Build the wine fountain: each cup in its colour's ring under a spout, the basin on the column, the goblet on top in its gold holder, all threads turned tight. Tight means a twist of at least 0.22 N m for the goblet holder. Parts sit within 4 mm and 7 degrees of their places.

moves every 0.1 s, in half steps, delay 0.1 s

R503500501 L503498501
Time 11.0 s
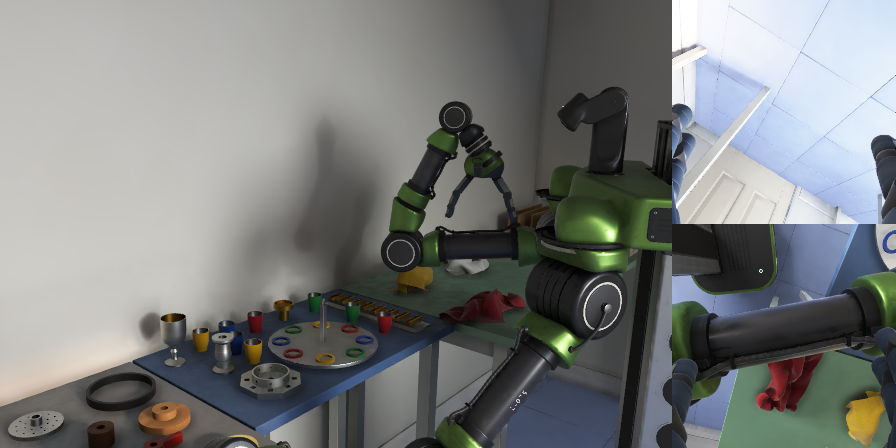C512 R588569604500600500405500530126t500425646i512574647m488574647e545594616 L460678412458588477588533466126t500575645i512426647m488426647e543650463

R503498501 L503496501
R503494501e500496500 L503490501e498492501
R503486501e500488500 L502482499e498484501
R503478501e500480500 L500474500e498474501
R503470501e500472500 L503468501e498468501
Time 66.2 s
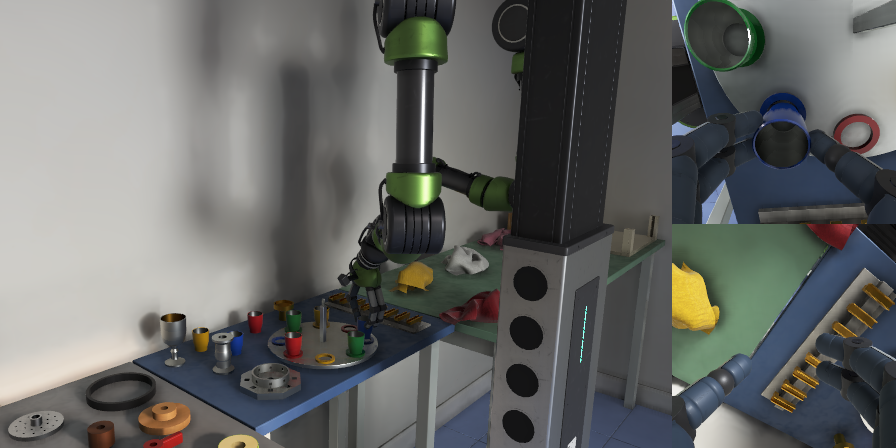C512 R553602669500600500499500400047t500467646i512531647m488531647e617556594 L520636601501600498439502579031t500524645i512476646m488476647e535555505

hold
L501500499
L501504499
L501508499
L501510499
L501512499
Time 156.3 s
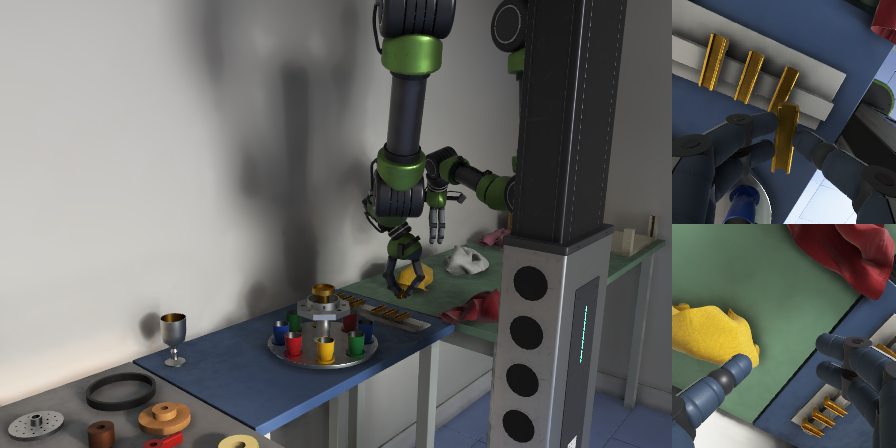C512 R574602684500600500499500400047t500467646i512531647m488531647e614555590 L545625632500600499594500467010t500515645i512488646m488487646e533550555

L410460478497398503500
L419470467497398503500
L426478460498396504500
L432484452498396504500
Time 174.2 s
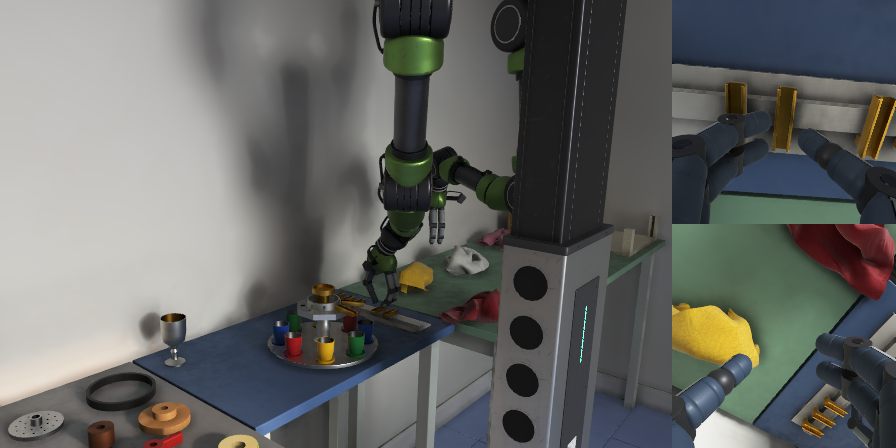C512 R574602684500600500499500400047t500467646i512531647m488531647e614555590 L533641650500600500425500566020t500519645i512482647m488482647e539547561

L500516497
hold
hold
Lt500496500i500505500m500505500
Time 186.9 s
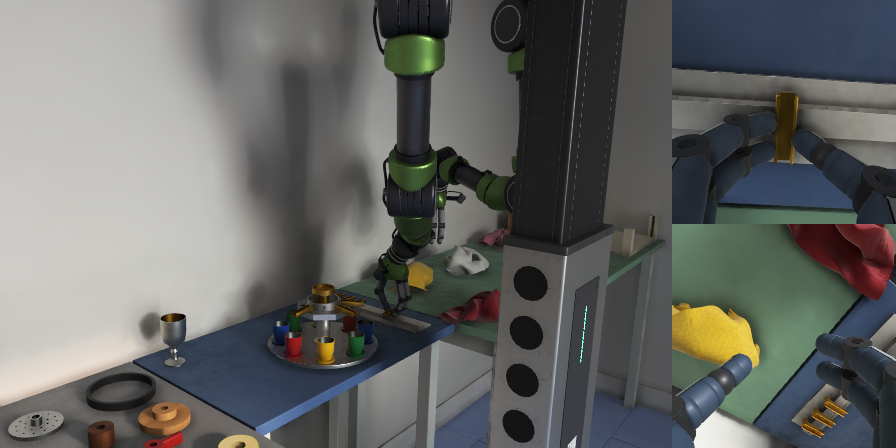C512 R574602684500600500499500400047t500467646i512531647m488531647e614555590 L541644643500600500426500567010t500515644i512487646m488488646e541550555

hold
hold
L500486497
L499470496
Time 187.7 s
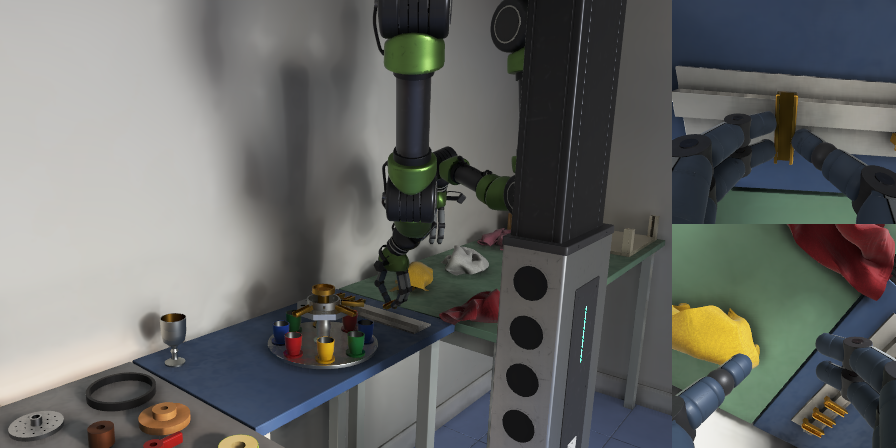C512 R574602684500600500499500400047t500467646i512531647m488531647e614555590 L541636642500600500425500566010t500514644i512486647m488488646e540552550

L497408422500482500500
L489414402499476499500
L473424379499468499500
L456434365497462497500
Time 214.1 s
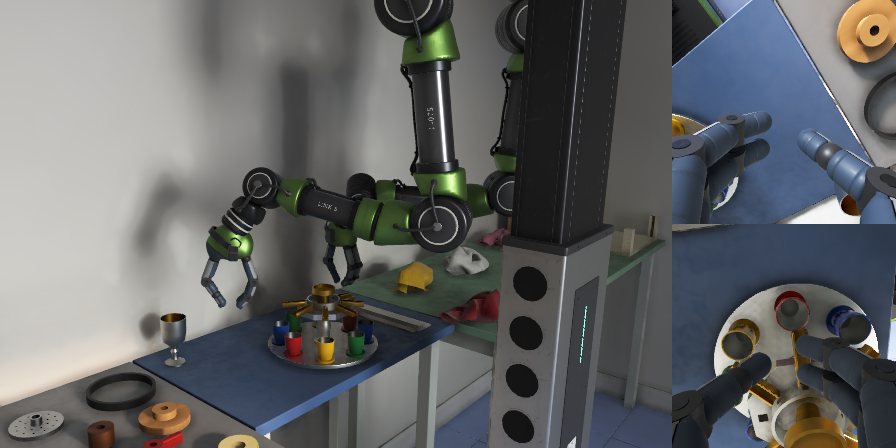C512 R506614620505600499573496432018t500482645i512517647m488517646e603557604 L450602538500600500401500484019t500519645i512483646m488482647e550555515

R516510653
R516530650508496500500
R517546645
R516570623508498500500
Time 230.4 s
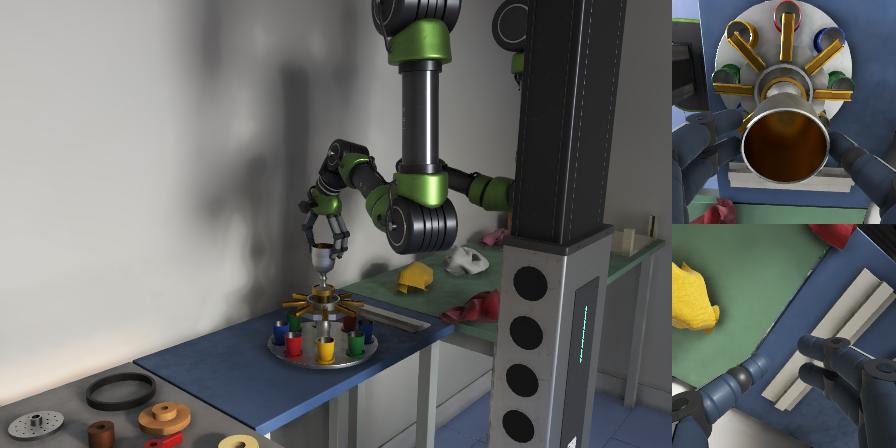C512 R553602669500600500499500400020t500481646i512518647m488518647e617556594 L495591598500600500426500568061t500539645i512461647m488461647e539556508

L500474497
L497464491500496500500
L488466481500490500500
L470478457500478500500
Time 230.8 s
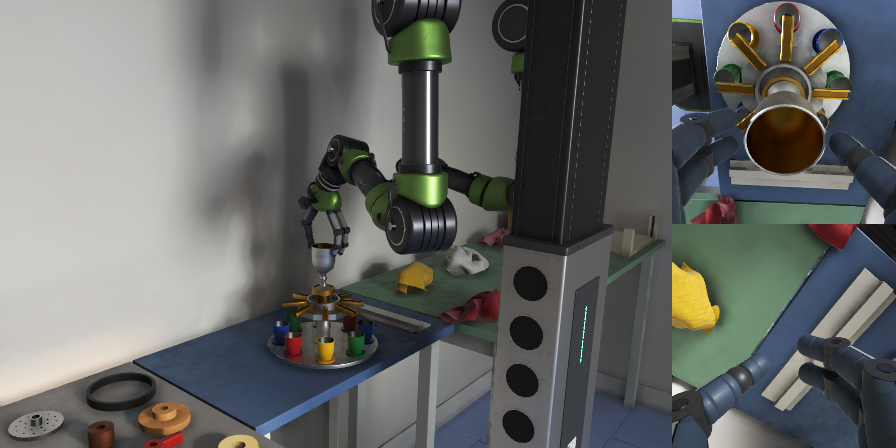C512 R553602669500600500499500400020t500481646i512518647m488518647e617556594 L495589598500600500426500568067t500543645i512458647m488458647e539556509

L449490427500468500500
L429498399500458500500
L416504381500452500500
L409506373499450501500
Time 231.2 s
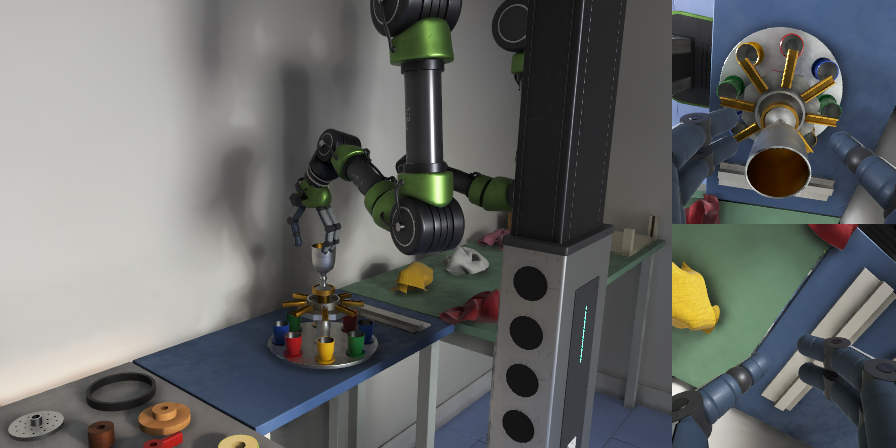C512 R553602669500600500499500400020t500481646i512518647m488518647e617556594 L487586588500600501416500554067t500543645i512458647m488458647e542555506

L410510371499448501500
L408514372499448501500
L408520372499446501500
L408526375497448500500
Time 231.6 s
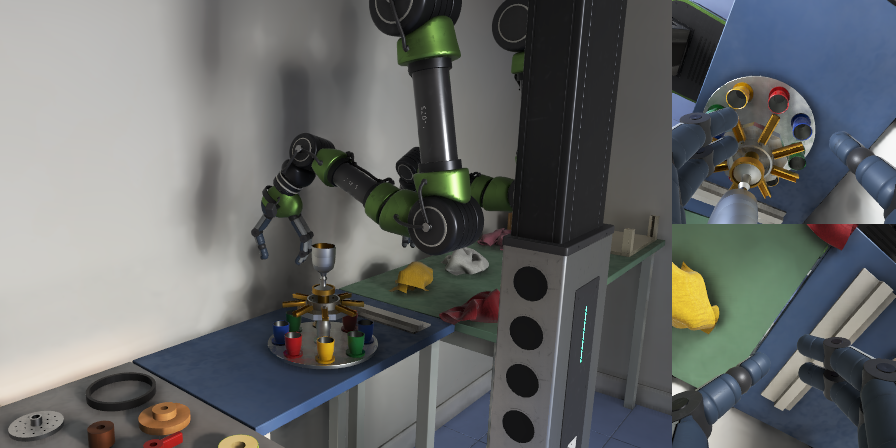C512 R553602669500600500499500400020t500481646i512518647m488518647e617556594 L471587566501600501403500526067t500543645i512458647m488458647e550554506

L412534379496452501500
L425544395497458503500
L441552415497466503500
L460554441499474501500
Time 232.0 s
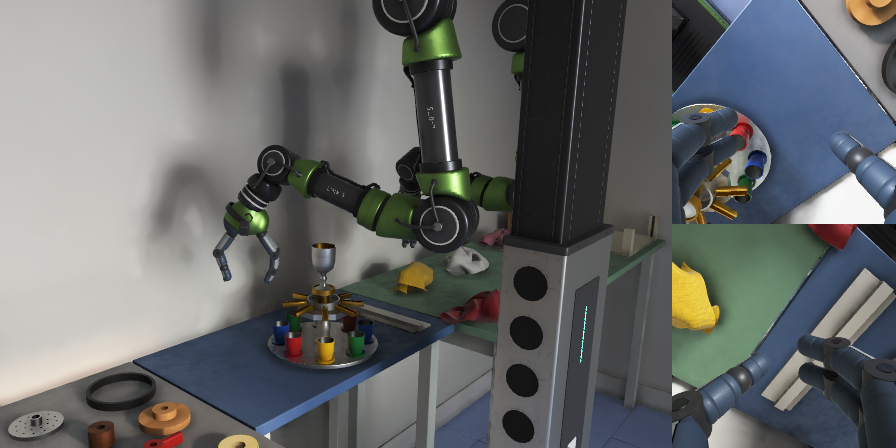C512 R553602669500600500499500400020t500481646i512518647m488518647e617556594 L456593546501600501400501497067t500543645i512458647m488458647e551555513

L480548467499484501500
L492534486499490501500
L497518494
hold
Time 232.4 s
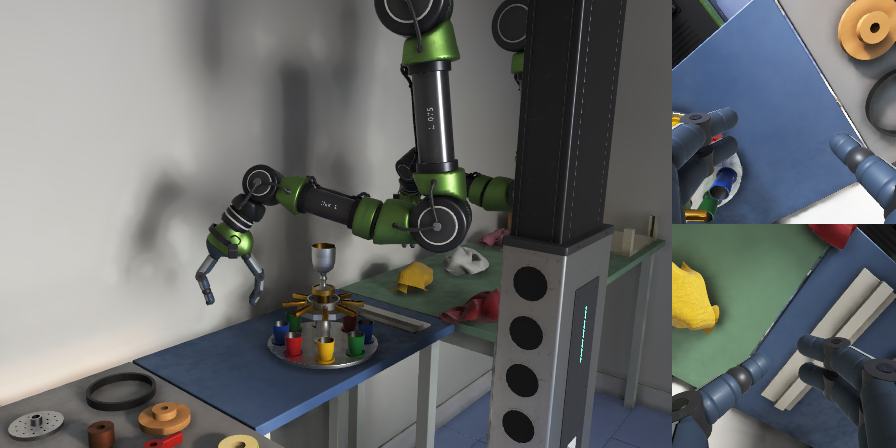C512 R553602669500600500499500400020t500481646i512518647m488518647e617556594 L450601538500600500401500484067t500543645i512458647m488458647e550555515

hold
hold
hold
hold
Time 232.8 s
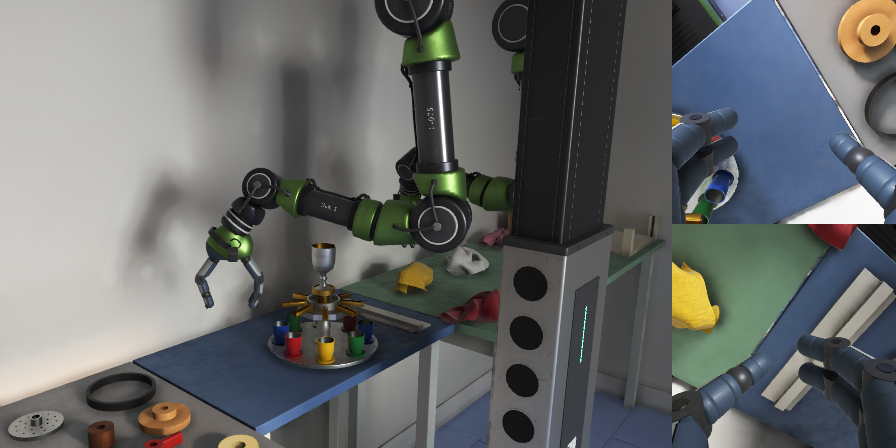C512 R553602669500600500499500400020t500481646i512518647m488518647e617556594 L450602538500600500401500484067t500543645i512458647m488458647e550555515

hold
hold
hold
hold
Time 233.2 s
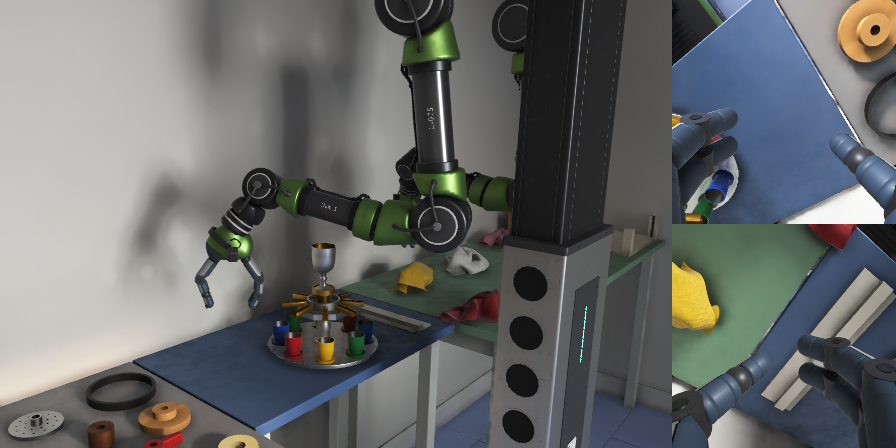C512 R553602669500600500499500400020t500481646i512518647m488518647e617556594 L450602538500600500401500484067t500543645i512458647m488458647e550555515

hold
hold
hold
hold
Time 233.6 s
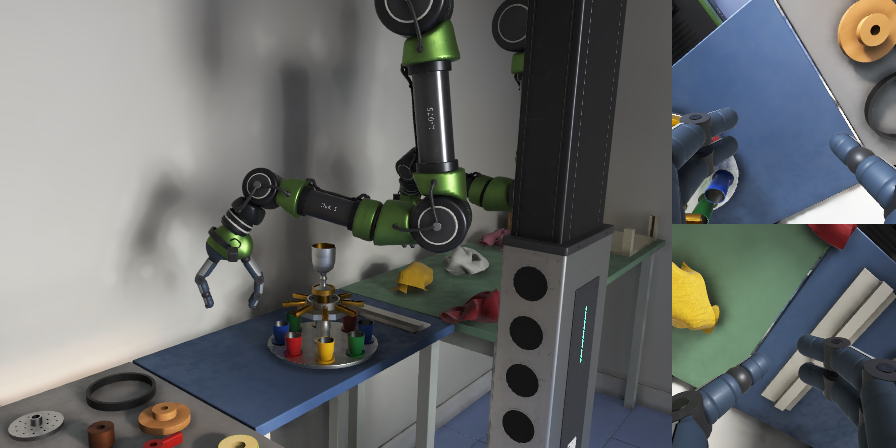C512 R553602669500600500499500400020t500481646i512518647m488518647e617556594 L450602538500600500401500484067t500543645i512458647m488458647e550555515

done
